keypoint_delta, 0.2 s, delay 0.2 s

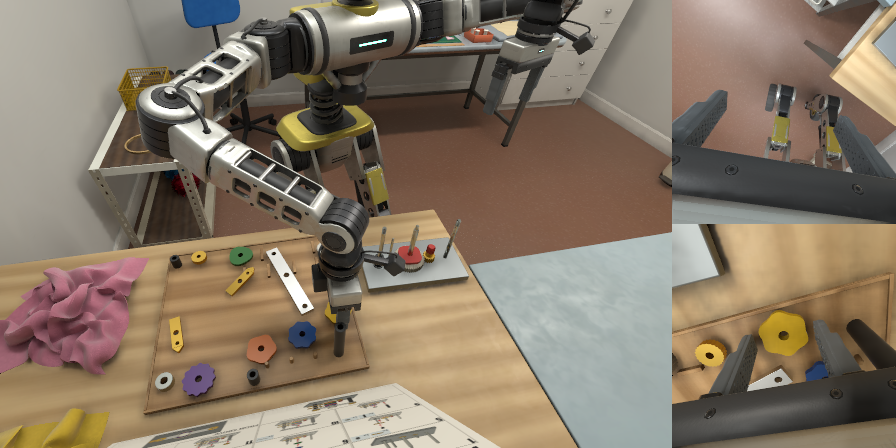R 17 542 331, 0 100 0, 17 0 -99, 59. L 371 316 692, 0 100 0, -84 0 -55, 110. Base. Camera 571, 2 71 71, 100 -2 0

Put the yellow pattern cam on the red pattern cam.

R499506501508500460494500539 L500500500
